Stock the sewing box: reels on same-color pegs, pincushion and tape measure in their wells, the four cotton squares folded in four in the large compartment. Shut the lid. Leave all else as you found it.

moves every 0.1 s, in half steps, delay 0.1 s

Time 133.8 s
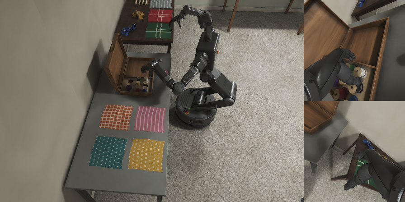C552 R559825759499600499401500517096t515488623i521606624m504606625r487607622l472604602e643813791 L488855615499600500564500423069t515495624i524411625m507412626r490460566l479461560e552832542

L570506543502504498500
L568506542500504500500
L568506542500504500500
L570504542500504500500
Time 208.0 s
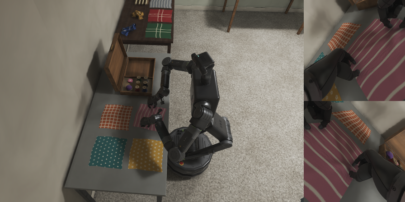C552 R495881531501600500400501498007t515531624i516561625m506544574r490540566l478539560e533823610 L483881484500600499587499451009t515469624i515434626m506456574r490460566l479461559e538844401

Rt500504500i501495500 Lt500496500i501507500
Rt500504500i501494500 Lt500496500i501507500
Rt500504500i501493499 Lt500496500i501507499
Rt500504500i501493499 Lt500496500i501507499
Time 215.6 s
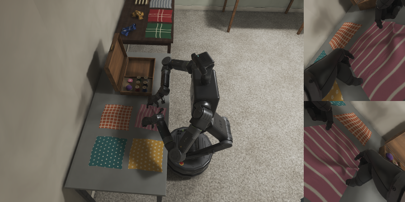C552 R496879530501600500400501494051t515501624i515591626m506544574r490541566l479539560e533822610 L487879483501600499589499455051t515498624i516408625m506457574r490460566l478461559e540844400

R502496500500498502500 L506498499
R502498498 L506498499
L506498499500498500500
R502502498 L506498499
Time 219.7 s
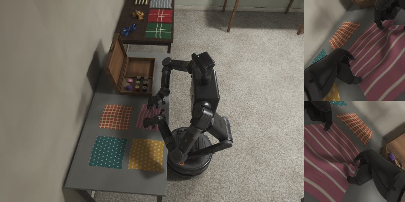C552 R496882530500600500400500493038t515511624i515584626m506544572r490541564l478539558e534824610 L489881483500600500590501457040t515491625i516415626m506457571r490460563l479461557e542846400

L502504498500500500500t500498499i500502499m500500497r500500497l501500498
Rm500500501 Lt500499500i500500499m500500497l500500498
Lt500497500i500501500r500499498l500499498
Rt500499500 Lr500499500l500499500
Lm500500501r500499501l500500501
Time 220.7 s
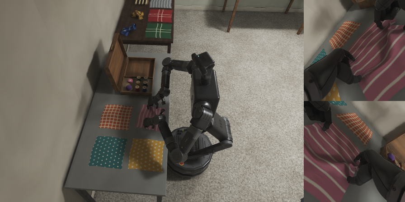C552 R496882530500600500400500493038t515511624i515584625m506544573r490541565l479539559e534824610 L489882482500600500590500456037t515489625i516417625m506457571r490459563l479461557e542846400

Lm500500501l500500501
Lr500500501
Lt500499500
L498504500500500500500
R500506502 Lm500500501
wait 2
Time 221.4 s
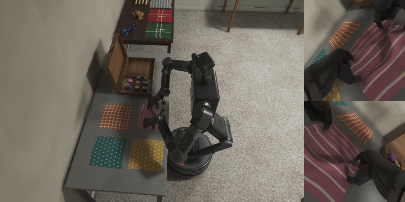C552 R496882530500600500400500493038t515511624i515584625m506544573r490541565l479539559e534824610 L489882483500600500590500457037t515490624i516417625m506457573r490459565l479460558e542846400

R502506502t500501500 L500504500
hold
L500506500
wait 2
Rt500503500i500496500 Lt500495500i500503501
Rt500508500i500491500m500500498r500500499l500500499 Lt500490499i500508500m500500498r500500499l500500499
R500508502t501514499i501486499m500500497r500500497l500500497 L500504500t501485498i501513499m500500497r500500497l500500498
Rt501515499i502485499m500500497 Lt501485498i501515498m500500497
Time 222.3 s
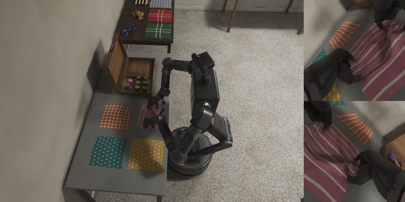C552 R496882530500600499400500493030t515516624i515579625m506544571r490541563l479539558e534824610 L489882483500600500590500456026t515481624i516423625m506457571r490459563l478460557e542846400

R502506502t501514498i501486498m500500497r500500497l501500497 Lt501487498i501513498m500500497r500500497l501499498
R502506502t501512498i501488498m500500497r499500497l501501498 L500504498498500498500t500490499i500510499m500500497r500500497l501499498
Rt500510498i500489498m500500497l500501498 Lt500492499i500508499m500500497l501499498
Rt500508499i500492499m500500497r500500497l500500498 Lt500493499i500507499m500500497r500499497l500500498
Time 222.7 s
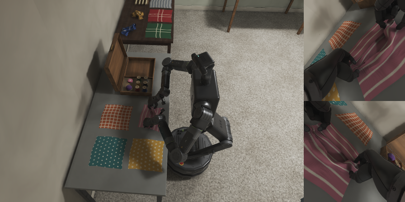C552 R496882530500600499400500493007t516532622i517564623m506544567r490541560l479540554e534824610 L489882483500600500590500456006t516467622i517436623m506457568r490459560l479459555e542846400

Rt500506499i500493499m500500497r500501497l500500498 Lt500494499i500507498m500500497l500500498
Rt500505499i500494499m500500497l500501498 L500502498500500500500t500495499i500506499m500500497r500499497l500500498
Rt500505499i500494499m500501498 Lt500495499i500505499m500499498l500499498
Rr500501499l500501499 Li500504500r499499498
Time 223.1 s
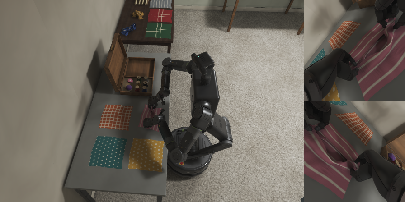C552 R496882530500600500400500493000t516538621i517557622m506544564r490541557l478541552e534824610 L489882482500600500590500456000t516462621i517443622m506456564r490458557l478459552e542846400

Rt500504500i501496499m500501499l500501499 Lt500495499i501505499m500498499l500499499
Rt500504499i501495499r500501499 Lt500495499r500499499
Rt501512496i502488496 Lt501487496i502513495r500499500
Rt501515494i502485494 L502500500t501484494i502516494
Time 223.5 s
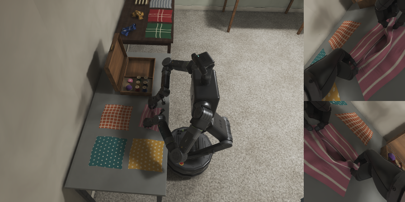C552 R497882530500600500400500493000t516540621i517555623m506545563r490542556l478542551e534824610 L489882482500600500590500456000t516461621i517444623m506455563r490457556l478458551e542846400

Rt501516494i502485493
Ri503484493 Lt502484494i503516494
Rt502516494 Lt502484494i503517493
Rt502517494i503483493 L500502500t502484494
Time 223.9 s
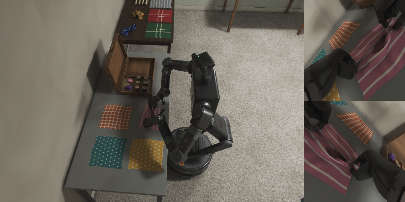C552 R497882530500600500400500493000t517541621i518555623m506545562r490542556l478542551e534824610 L489882482500600500590500456000t516458621i516444623m506455563r490457556l478458551e542846400

Lt502484494i504519492
Rt501517493i502482492 Lt502483493
Rt502518493i503481492 Li504520491
hold
R500502502 L500502500t502483493
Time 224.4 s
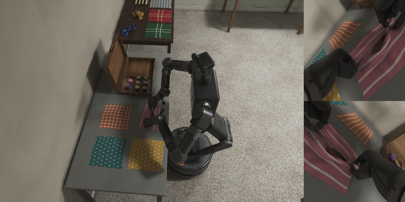C552 R497882530500600500400500493000t517541622i522555624m506545562r490542556l478542551e534824610 L489882482500600500590500456000t516457622i516444624m506455563r490457556l478458551e542845400

R500500500t501519492i498481491 L500500500
R500494500 L500494500
R500488500 L500488500i504521491
R500482502 L500482500t502482492
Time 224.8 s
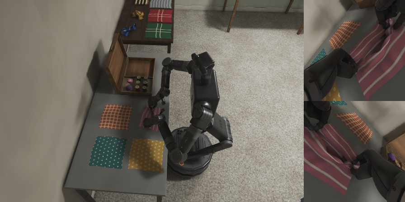C552 R496881530500600500400500493000t514541622i519555624m506545562r490542556l478542551e533824610 L489881482501600500590499456000t516456622i517447623m506455563r490457556l478458551e541845400

R502478502t503519492i501480491 L500478502
R502476500 L502476502
R500476500 L502476502t499507503i499495502m500501503r500501502l501501502
R500482500t504521491 L500482500t500502503i500499502m500502512r500503510l501503509
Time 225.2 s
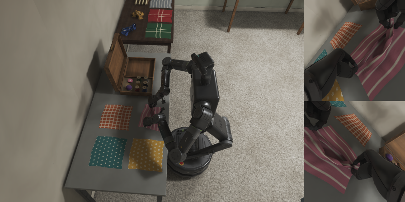C552 R497877530500600500400500493000t513540623i517554624m506545562r490542556l478542551e533822610 L489876482500600500590500456000t515457622i517446624m506455563r490457556l478458551e540844400

Lt500501502
Ri503480490 Lt500497500i500504500
Lt500495498i500505498l500500501
Rt504518492i502482491m500500501 Lt501485494i502515494m500500498r500499498l500499498
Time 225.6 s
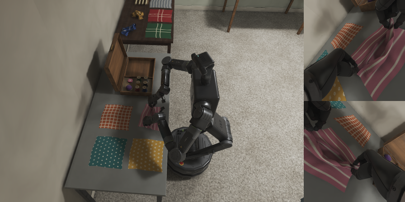C552 R496876530500600500400500493000t513541623i517554624m506545562r490542556l478542551e533822610 L488875482500600500590500456000t515458624i516446626m506457574r490460566l479461560e540844400

Rt503506497i501493497m500498503r500499502l501499503 Lt502482493i503518492m500500497r500500497l501500497
R498500500t501491501i497508501m500499509r500498506l501497505 Lt501491497i501508497m500500497r500500497l501499497
R496502500t501483502i494516502m500501508l501498507 Lt500497499i499503499m500500497r500500497l501499497
R496502500t502482502i495517501m500500506 Lt500498499m500500497r500500497l500500498
